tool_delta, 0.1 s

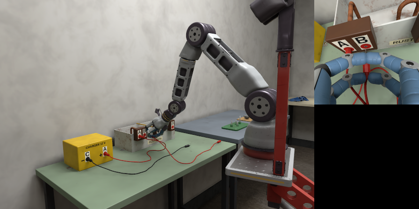R -54 377 1364, -61 70 37, 70 26 66, 0, tips 18 -4 131, 18 5 132, -18 9 131, -18 -9 131. Base. Camera 481, 0 15 99, 100 3 0

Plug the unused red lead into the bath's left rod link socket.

R503500504500501501500t500519483i500470472m500471476r500528477 B500500500
